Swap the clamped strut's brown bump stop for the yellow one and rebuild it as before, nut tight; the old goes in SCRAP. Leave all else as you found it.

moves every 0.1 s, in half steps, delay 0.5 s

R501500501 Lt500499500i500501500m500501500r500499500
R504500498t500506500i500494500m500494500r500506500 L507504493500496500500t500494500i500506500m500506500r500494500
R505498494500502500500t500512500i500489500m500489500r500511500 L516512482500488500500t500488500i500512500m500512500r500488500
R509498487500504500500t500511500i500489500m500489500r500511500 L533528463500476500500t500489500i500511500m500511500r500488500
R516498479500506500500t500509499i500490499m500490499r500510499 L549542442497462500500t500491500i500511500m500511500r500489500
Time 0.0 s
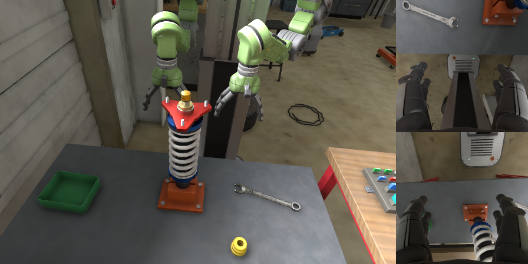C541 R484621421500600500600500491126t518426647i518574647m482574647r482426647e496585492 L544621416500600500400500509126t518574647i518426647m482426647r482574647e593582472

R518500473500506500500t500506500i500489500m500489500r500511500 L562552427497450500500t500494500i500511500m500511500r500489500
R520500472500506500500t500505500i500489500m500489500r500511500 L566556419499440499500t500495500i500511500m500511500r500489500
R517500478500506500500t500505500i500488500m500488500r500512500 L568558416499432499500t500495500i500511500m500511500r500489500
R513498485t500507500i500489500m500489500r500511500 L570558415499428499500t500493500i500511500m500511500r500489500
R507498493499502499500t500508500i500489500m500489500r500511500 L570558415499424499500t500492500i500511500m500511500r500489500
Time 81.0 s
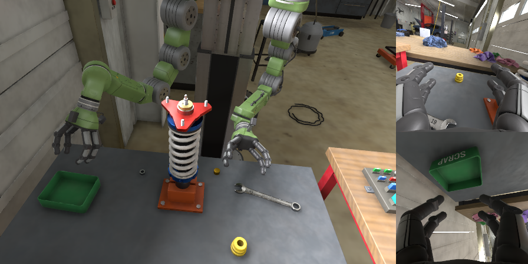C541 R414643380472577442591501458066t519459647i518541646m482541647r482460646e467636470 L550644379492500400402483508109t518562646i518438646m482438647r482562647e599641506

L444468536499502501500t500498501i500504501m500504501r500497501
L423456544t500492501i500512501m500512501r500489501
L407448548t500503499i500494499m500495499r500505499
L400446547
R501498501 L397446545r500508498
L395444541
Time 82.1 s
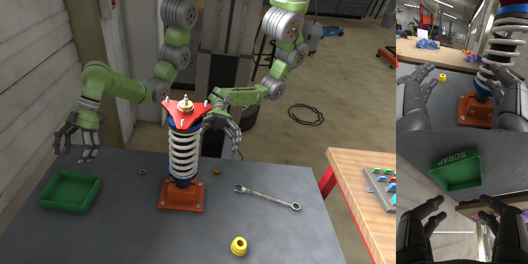C541 R414643380472577442591501458066t519459647i518541646m482541647r482460646e467636470 L524630393491500400402482509105t518561647i518440647m482440647r482560647e596640493

L496494502
hold
hold
hold
hold
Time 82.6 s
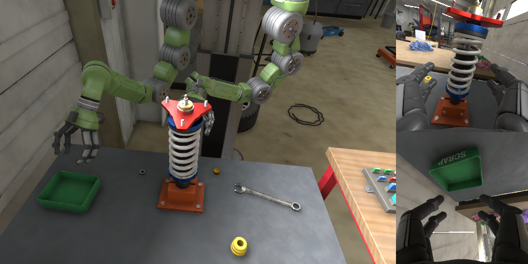C541 R414643380472577442591501458066t519459647i518541646m482541647r482460646e467636470 L502619397491500400402482508106t518561647i518439647m482439647r482561646e578638484

hold
L504500501
hold
L503500500
hold
hold
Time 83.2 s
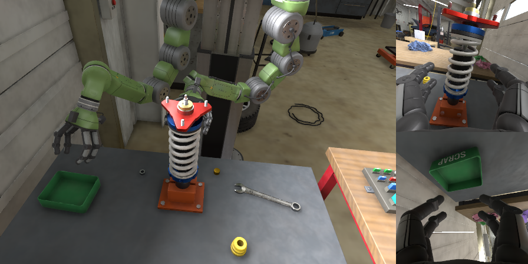C541 R414643380472577442591501458066t519459647i518541646m482541647r482460646e467636470 L502619397491500400402482509106t518561647i518439647m482439646r482561646e578638484

L501498490
L501496474
L499496453
L498494439
L497494436
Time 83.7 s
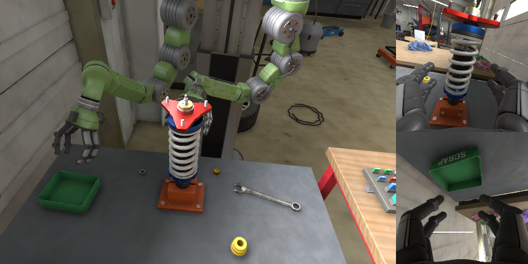C541 R414643380472577442591501458066t519459647i518541646m482541647r482460646e467636470 L502619397491500400402482509106t518561647i518439647m482439646r482561646e578639484

L498496442
L498498451
L499498459
L501500472
L500498484
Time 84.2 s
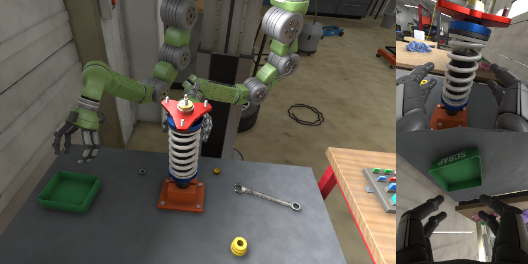C541 R414643380472577442591501458066t519459647i518541646m482541647r482460646e467636470 L501618385491500400402482509106t518561647i518439647m482439646r482561646e573638481

L501498493
hold
hold
hold
hold
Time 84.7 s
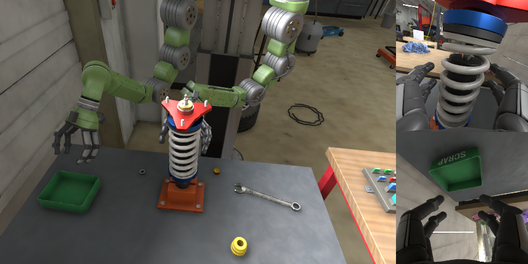C541 R414643380472577442591501458066t519459647i518541646m482541647r482460646e467636470 L500618375491500400402482509106t518561647i518439647m482439646r482561646e570637477

L503498503499498501500
hold
L503498503500500500500
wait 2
L501498501
Lt500496500i500502500m500503500r500497500
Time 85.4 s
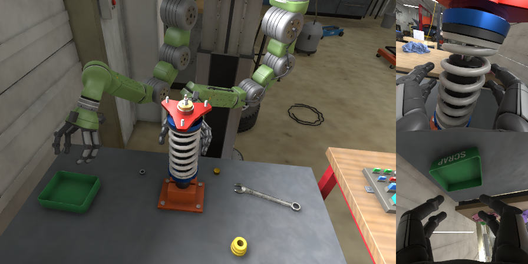C541 R414643380472577442591501458066t519459647i518541646m482541647r482460646e467636470 L500618374492500400402482508106t518561647i518439647m482439646r482561646e569637477

Lt500494500i500504500m500505500r500495500
L500498503m500505500r500495500
Li500504500m500506500r500494500
Li500504500m500506500r500494500
Lt500499500i500504500m500506500r500494500
Lt500498500i500504500m500501500r500494500
Lt500497500i500504500r500494500
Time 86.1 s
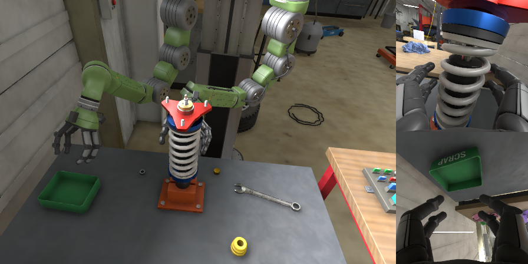C541 R414643380472577442591501458066t519459647i518541646m482541647r482460646e467636470 L500618375491500400402482509099t518557647i518442647m482443646r482558646e569637477

Lt500496500i500504500r500494500
Lt500496500i500505500r500494500
Lt500496500i500505500r500495500
Lt500502500i500505500r500495500
Lt500502500i500505500r500495500
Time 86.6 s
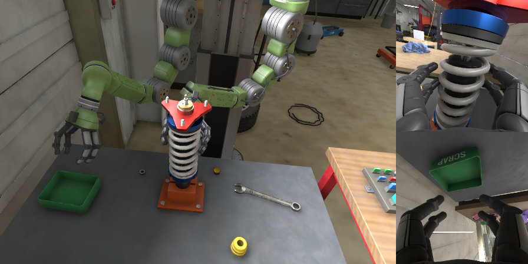C541 R414643380472577442591501458066t519459647i518541646m482541647r482460646e467636470 L500618375491500400402482508091t518554647i518447647m482446646r482550646e569637477

Li500505500r500499500
Li500505500
L503500503i500505500
Lt500490500i500511499m500513501r500489499
Lt500472497i500534492m500538496r500464492
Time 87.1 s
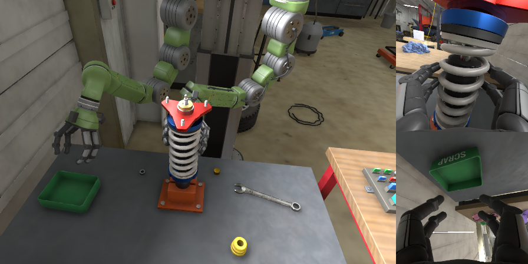C541 R414643380472577442591501458066t519459647i518541646m482541647r482460646e467636470 L500618375491500400402482509082t518552647i518454647m482446646r482543646e569637477

Lt500457490i500553479m500559484r500445478
Lt501456487i500555473m500564478r500441472
Lt501466489i500552474m500564477r500440471
Lm500563478r500442473
hold
Lt502468490
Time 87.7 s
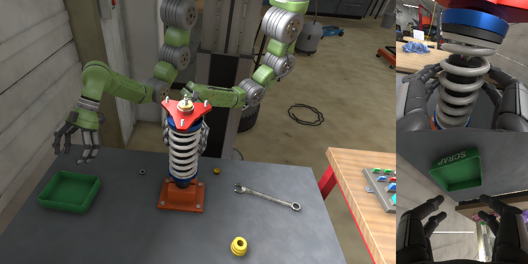C541 R414643380472577442591501458066t519459647i518541646m482541647r482460646e467636470 L500618375491500400402482509069t518547647i518462646m482448647r482541646e569637477

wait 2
Rt500505500i500495500m500495500r500504500 L503494503
Ri500493500m500493500r500507500 L503490503
Rt500502500i500498500m500498500r500502500 L503480503
Rt500503500i500496500m500496500r500504500 L503468503
Rt500501500i500499500m500499500r500500501 L503450503
Ri500499500m500499500 L503430503t502467489
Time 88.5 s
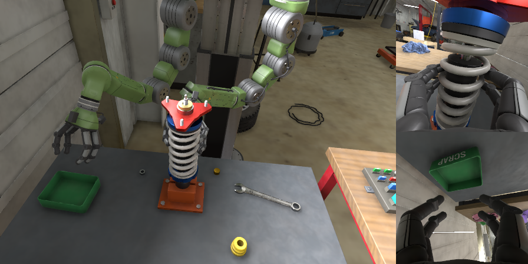C541 R414643380472577442591501458066t519459647i518541646m482541647r482460646e467636470 L500618375491500400402482509056t517537645i518465646m482449647r482540646e569637477

Ri500501500m500501500r500499500 L503412503
L504402504
L504398504
L503398503
L503402503
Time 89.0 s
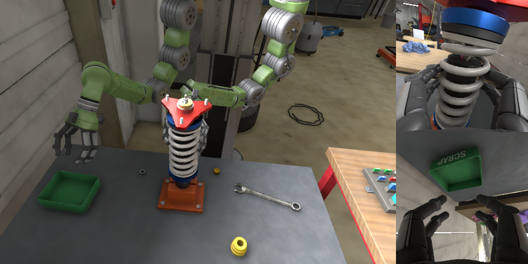C541 R414643380472577442591501458055t519464647i518535647m482535647r482464647e467636470 L500613374491501400402482508056t517537645i518465646m482449647r482540646e568636476

R504496504 L504400504
R513488506497500500500 L503402505
R527478508 L503402505
R548462513497500500500 L503402505
R563448516496500502500 L505402507
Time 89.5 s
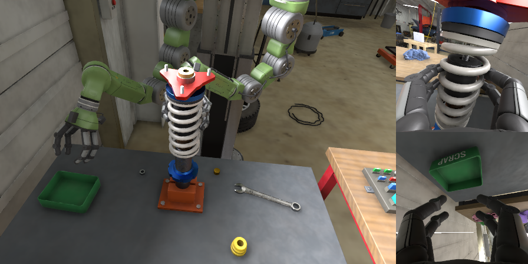C541 R414643380472577442591501458056t519464647i518536646m482536647r482464646e467636470 L499594374491501400402482508056t517537645i518465646m482449647r482539645e564630474

R578442518496500502500 L506406505
R583438517496500502500 L510408504
R585440519496500502500 L518418500
R586444520 L527430497
R589446520499498501500 L539442492
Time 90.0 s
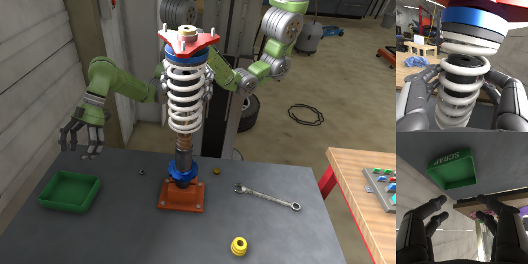C541 R422636381472575441591500458056t519464647i518536646m482536647r482464646e470637471 L499569374492501400402482508056t517537645i518465646m482449647r482539645e555619468

R589448520 L552454490
R591450521497500500500 L564468485
R593454521 L574478480
R595456522 L581486478
R593460521 L584490478
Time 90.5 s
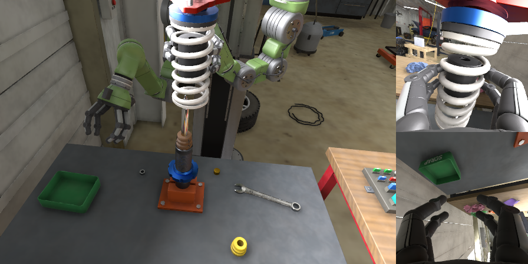C541 R441624385471573439590500457056t519464647i518536646m482536647r482464646e477635472 L503553373491501400402482508056t517537645i518465646m482449647r482539645e551611464

R595462520501498499500 L584490478
R596464518 L584488478
R596466518501500499500 L584488478
R596470515501500499500 L582492476e533512481
R597476508503500497500e524480497 L582490476e530514475
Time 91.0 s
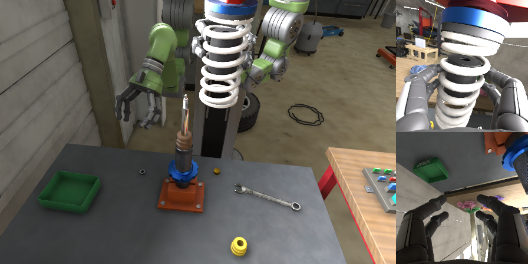C541 R464612389470572437590500457056t519464647i518536646m482536647r482464646e486631472 L520548367491500400402482509056t517537645i518465646m482449647r482539645e557610461

R593480497504500498500 L581490478
R580490482505500497500 L581490478
R560500468505498497500 L581488478
R535506467503498497500 L574488480
R513506474 L566488483
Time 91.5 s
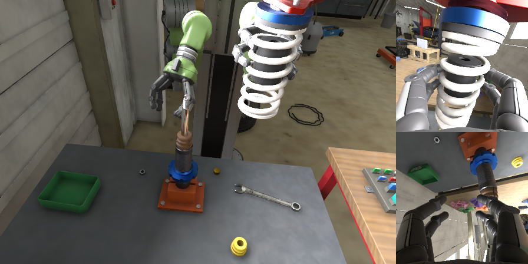C541 R489604393471573438591500458056t519464647i518536646m482536647r482464646e496623473 L541548359491500400402482509056t517537645i518465646m482449647r482539645e567613458

R499504489500500497500 L550490488
L539488495
L525488498
L518488500
hold
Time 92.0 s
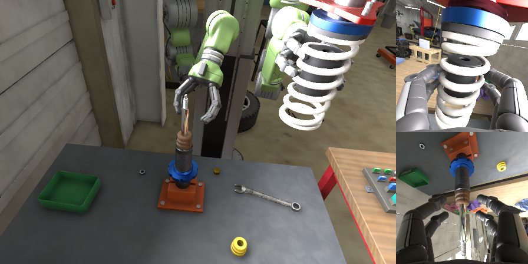C541 R506604385472576442591500458056t519464647i518536646m482536647r482464646e505617466 L564548351491500400402482509056t517537645i518465646m482449647r482539645e578614452

hold
hold
Re492480515
R498496506
hold
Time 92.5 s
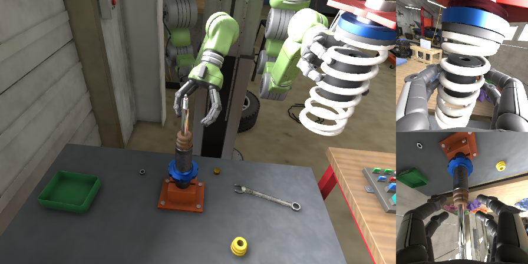C541 R505604384473577442591500458056t519464647i518536646m482536647r482464646e505617465 L571548349491500400402482509056t517537645i518465646m482449647r482539645e581614451

R498496506 L498488509
R496496507 L496486510
R495494509 L494486510
hold
hold
L499490507
